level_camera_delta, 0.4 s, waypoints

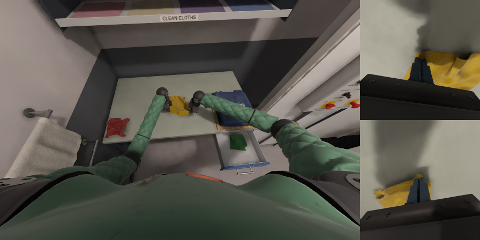R 94 827 595, -18 97 13, 6 14 -99, 3. L -97 850 619, 16 99 -2, 9 0 100, 4. Base. Head 0 58. Camera 1665, 0 85 52, 100 0 0

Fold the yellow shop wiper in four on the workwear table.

R500500500500500500497 L500502500500500500496 B500500500 E500499
